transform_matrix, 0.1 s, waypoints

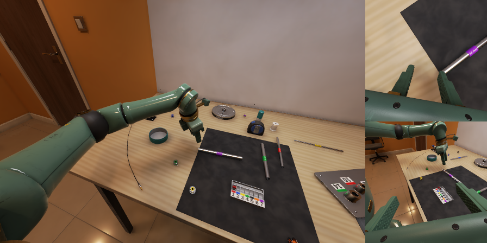R 372 -188 216, 27 90 -35, 96 -21 19, 110. L 630 204 59, 26 -13 -96, -63 -78 -6, 46. Base. Camera 195 40 471, 72 37 -59, 46 -89 0
right matrix: -0.100 0.958 0.268 0.372 0.383 -0.211 0.899 -0.188 0.918 0.193 -0.346 0.216; gripper: 0.110
left matrix: 0.736 -0.626 0.258 0.630 -0.616 -0.777 -0.131 0.204 0.282 -0.062 -0.957 0.059; gripper: 0.046
base: 0.000 0.000 0.000

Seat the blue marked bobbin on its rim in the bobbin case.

right matrix: -0.101 0.958 0.268 0.372 0.383 -0.211 0.899 -0.188 0.918 0.194 -0.346 0.217
left matrix: 0.766 -0.529 0.366 0.659 -0.509 -0.846 -0.158 0.237 0.393 -0.066 -0.917 0.058
